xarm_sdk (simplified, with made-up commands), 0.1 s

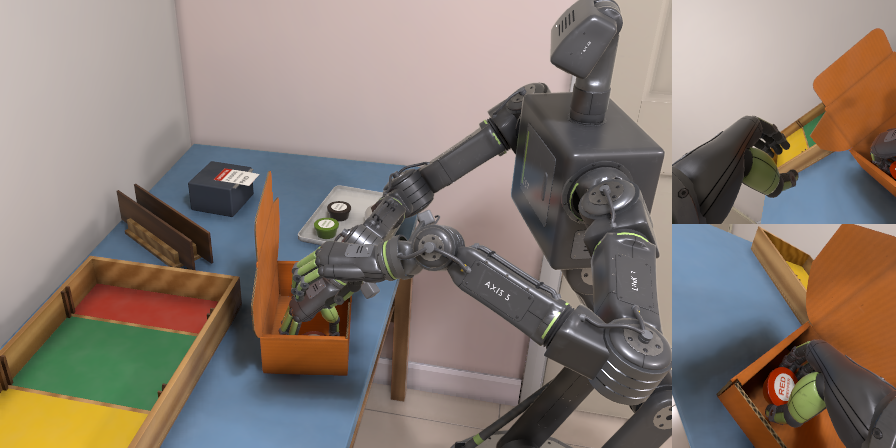R 540 106 35, 0 1 -100, 98 22 0, 54, tips 15 9 124, 21 77 126, 4 79 125, -12 73 122, -28 90 109. L 534 275 279, 45 -15 -88, -84 27 -47, 32, tips 15 -23 124, 21 -71 125, 4 -71 125, -12 -71 122, -27 -73 109. Base. Camera 581 1248 996, -7 -85 -52, -100 8 -1
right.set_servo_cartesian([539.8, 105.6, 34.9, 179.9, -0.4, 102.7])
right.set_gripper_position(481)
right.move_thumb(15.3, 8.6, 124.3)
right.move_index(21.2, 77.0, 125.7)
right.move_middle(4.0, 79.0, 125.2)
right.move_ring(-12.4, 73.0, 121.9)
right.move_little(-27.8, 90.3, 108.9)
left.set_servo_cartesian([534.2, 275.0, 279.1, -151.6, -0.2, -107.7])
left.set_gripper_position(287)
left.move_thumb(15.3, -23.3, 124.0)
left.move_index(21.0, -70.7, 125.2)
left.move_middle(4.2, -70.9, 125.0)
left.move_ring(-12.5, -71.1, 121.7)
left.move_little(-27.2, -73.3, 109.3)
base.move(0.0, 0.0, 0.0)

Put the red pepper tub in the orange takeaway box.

right.set_servo_cartesian([539.8, 105.6, 35.8, 179.9, -0.4, 102.7])
right.set_gripper_position(353)
right.move_thumb(15.3, 13.6, 124.3)
right.move_index(21.2, 75.0, 125.7)
right.move_middle(4.0, 78.0, 125.2)
right.move_ring(-12.3, 73.3, 121.9)
right.move_little(-27.7, 90.4, 109.0)
left.set_servo_cartesian([534.2, 275.0, 279.2, -151.7, -0.1, -107.7])
left.set_gripper_position(292)
left.move_thumb(15.4, -23.1, 124.1)
left.move_index(21.0, -71.2, 125.2)
left.move_middle(4.2, -71.6, 125.2)
left.move_ring(-12.5, -71.8, 121.7)
left.move_little(-27.1, -73.2, 109.3)
